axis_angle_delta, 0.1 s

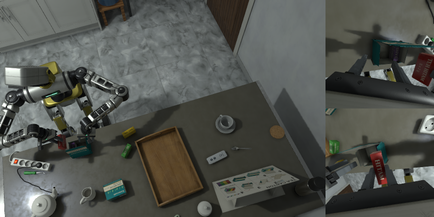R 365 -65 192, 12 31 -94, -12 -94 -32, 28. L 405 94 142, 5 -32 -95, -24 -92 30, 70. Base. Camera 1165 413 1784, -42 13 -90, 37 93 -4

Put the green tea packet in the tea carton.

right position: 1.4 4.8 -1.5; rotation: 0.86 -0.36 0.36 3.0; gripper: 2.3
left position: 0.8 6.0 0.5; rotation: 0.46 -0.27 -0.85 8.3
base: 0.0 0.0 0.0
